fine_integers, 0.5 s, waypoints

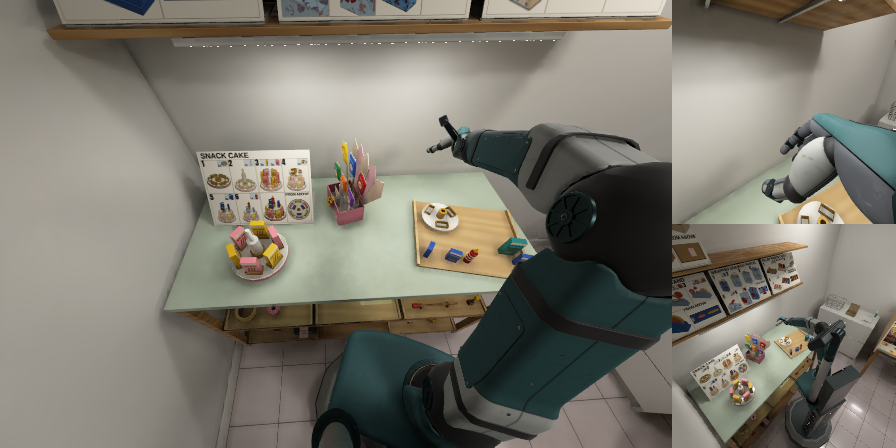R 693 96 358, 45 52 -73, 82 -56 10, 28, tips 15 17 124, 15 77 126, 6 43 74. Base. Head 19 54. Camera 9 197 774, 56 19 -80, 33 -95 0
69293,9631,35762,-23607,-13058,-10061,2803,1538,1694,12427,1546,7652,12550,650,4342,7445,0,0,0,3313,9338

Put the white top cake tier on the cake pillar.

70781,1005,27733,-24225,-9656,-11743,2760,1544,1694,12428,1554,7633,12549,652,4346,7416,5,2,2,3304,9335
